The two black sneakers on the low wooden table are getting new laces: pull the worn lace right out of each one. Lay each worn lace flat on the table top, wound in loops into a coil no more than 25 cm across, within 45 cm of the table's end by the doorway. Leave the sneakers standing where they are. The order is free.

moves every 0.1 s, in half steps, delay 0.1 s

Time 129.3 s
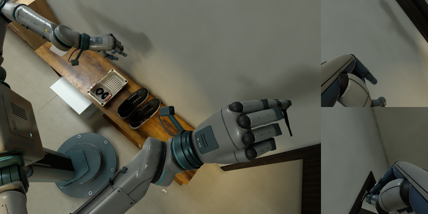C570 R546568273596496526497400499000t517545623i517555621m507535574r492529564l483531557e435620211 L465684375550586504414550493013t515475622i515430623m506464587r491469579l482468570e345663417

hold
hold
hold
hold
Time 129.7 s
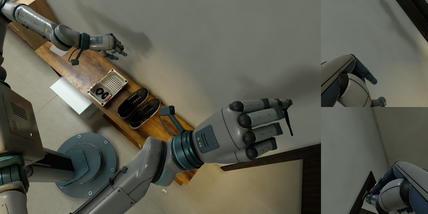C570 R546568274596496526496400499000t517545623i517555621m507535574r492529564l483531557e435620211 L465683375550586504414550493013t515475622i515430623m506464587r491469579l482468570e345663417

hold
hold
hold
hold
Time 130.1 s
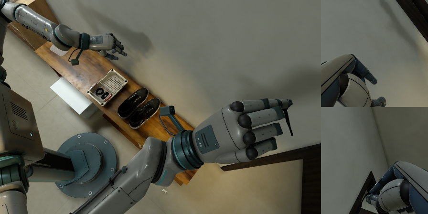C570 R546568274596496526496400499000t517545623i517555621m507535574r492529564l483531557e435620211 L465683375550586504414550493013t515475622i515430623m506464587r491469579l482468570e345663417

hold
hold
hold
hold
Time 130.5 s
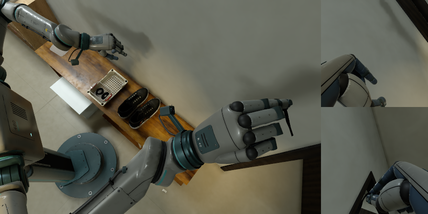C570 R546568274596496526496400499000t517545623i517555621m507535574r492529564l483531557e435620211 L465683375550586504414550493013t515475622i515430623m506464587r491469579l482468570e345663417

hold
hold
hold
hold
